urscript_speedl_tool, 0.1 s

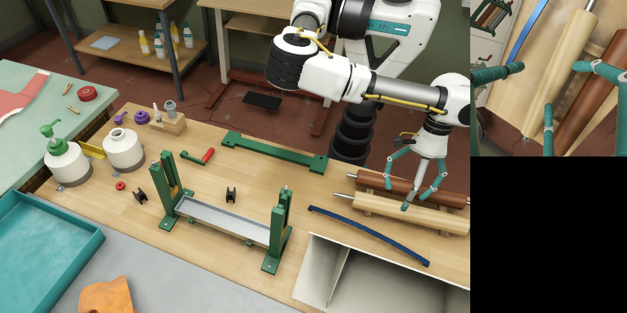R 417 730 488, -10 96 -25, 43 27 86, 83, tips 0 -48 199, 41 24 200, -42 24 199. Base. Camera 830, -4 75 66, 100 5 0

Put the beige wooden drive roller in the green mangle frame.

speedl(in_tool([-0.037, 0.020, 0.017, -0.03, -0.03, -0.15]), a=5)
rq_move(134)
set_thumb([0.000, 0.000, 0.000])
set_index([0.000, 0.000, 0.000])
set_middle([0.000, 0.000, 0.000])
set_base([0.000, 0.000, 0.00])
